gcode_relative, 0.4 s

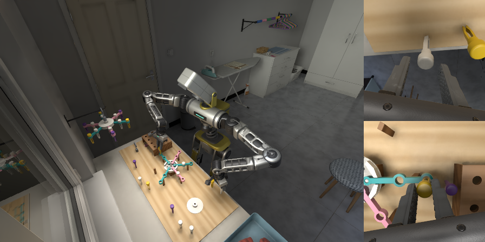R 364 -186 156, 24 2 -97, 9 -100 0, 22. L 261 333 103, -22 11 -97, -45 -89 0, 42. Base. Camera 855 687 1113, -52 -62 -59, -74 67 -6

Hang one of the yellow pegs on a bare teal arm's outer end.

T1 G91 G1 X-1.3 Y-0.2 Z-34.3 A0.0 B0.1 C-0.5 S13.9
T2 G91 G1 X-0.6 Y0.2 Z-6.6
